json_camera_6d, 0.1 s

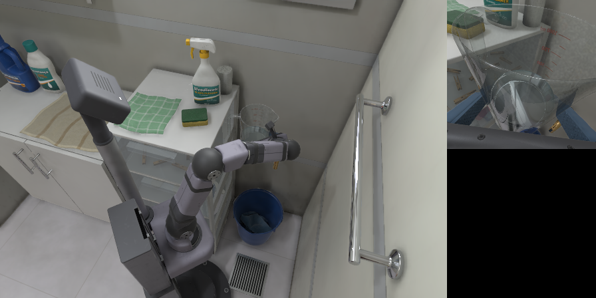R 130 -42 1197, -33 -16 93, 91 -32 27, 121. Camera 1950, -1 -64 -77
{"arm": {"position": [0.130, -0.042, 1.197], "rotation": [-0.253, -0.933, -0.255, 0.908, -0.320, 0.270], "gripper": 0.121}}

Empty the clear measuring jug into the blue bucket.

{"arm": {"position": [0.130, -0.025, 1.217], "rotation": [-0.252, -0.933, -0.257, 0.908, -0.320, 0.269], "gripper": 0.111}}
